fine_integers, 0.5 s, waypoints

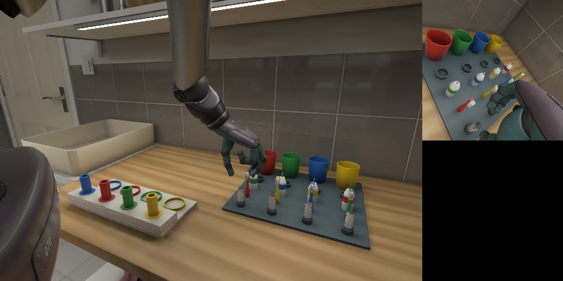R 523 197 106, 0 0 -100, 89 -46 0, 36, tips 15 21 124, 24 72 125, 6 72 125, -10 40 66, -21 39 60. Base. Camera 196 -241 351, 46 84 -29, 87 -49 -3
52302,19679,10570,26839,16305,50,3623,1461,2115,12425,2380,7245,12531,597,7232,12500,-979,3990,6638,-2130,3910,6005,0,0,0

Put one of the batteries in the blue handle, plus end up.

52414,19769,5143,26845,16298,55,3605,1474,2086,12428,2418,7241,12562,594,7250,12506,-985,3988,6645,-2104,3915,6015,8,11,0
